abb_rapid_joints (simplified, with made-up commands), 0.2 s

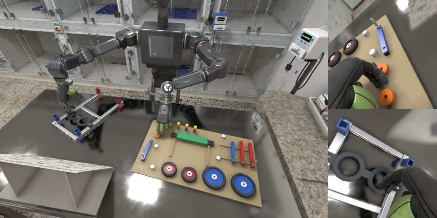R joints 70 51 -50 70 63 -105 44, 520 -413 102, -44 27 -86, 69 -51 -52, 61, tips 15 9 124, 24 85 126, 6 85 125, -10 40 66, -21 39 59. L joints 87 28 -101 95 49 -67 80, 566 79 23, 1 0 -100, -100 -1 -1, 44, tips 15 -18 124, 23 -76 125, 7 -77 126, -10 -40 66, -21 -39 60. Torso joints 443. Base. Camera 1151 177 725, -72 -10 -69, -15 99 1
T_ROB_R: MoveAbsJ [70.3,51.3,-49.9,69.8,63.0,-105.2,44.0], v10, fine, tool0;
T_ROB_R: g_MoveTo 60.9;
T_ROB_R: Set_thumb [15.2,9.2,124.0];
T_ROB_R: Set_index [23.6,85.1,125.5];
T_ROB_R: Set_middle [6.4,85.1,125.3];
T_ROB_R: Set_ring [-10.1,39.8,65.7];
T_ROB_R: Set_little [-21.5,39.1,59.3];
T_ROB_L: MoveAbsJ [87.3,27.8,-101.4,94.7,48.6,-66.9,79.9], v10, fine, tool0;
T_ROB_L: g_MoveTo 43.6;
T_ROB_L: Set_thumb [14.9,-17.5,123.9];
T_ROB_L: Set_index [23.5,-75.7,125.1];
T_ROB_L: Set_middle [6.5,-76.5,125.5];
T_ROB_L: Set_ring [-9.6,-40.1,66.4];
T_ROB_L: Set_little [-21.5,-38.9,59.9];
Set_torso [442.7];
Set_base [0.0,0.0,0.0];

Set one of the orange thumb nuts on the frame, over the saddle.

T_ROB_R: MoveAbsJ [70.3,51.3,-49.9,69.7,63.0,-105.3,44.0], v10, fine, tool0;
T_ROB_R: g_MoveTo 61.1;
T_ROB_R: Set_thumb [15.7,8.4,123.8];
T_ROB_R: Set_index [23.3,84.8,125.4];
T_ROB_R: Set_middle [6.5,85.4,124.9];
T_ROB_R: Set_ring [-10.4,39.9,65.4];
T_ROB_R: Set_little [-21.3,39.0,59.4];
T_ROB_L: MoveAbsJ [87.4,27.9,-101.3,95.0,48.8,-67.0,79.8], v20, fine, tool0;
T_ROB_L: g_MoveTo 35.2;
T_ROB_L: Set_thumb [14.9,-21.5,124.9];
T_ROB_L: Set_index [23.5,-71.7,125.6];
T_ROB_L: Set_middle [6.5,-70.5,125.5];
T_ROB_L: Set_ring [-9.6,-40.1,66.6];
T_ROB_L: Set_little [-20.9,-39.4,59.6];
Set_base [-0.1,0.0,0.0];
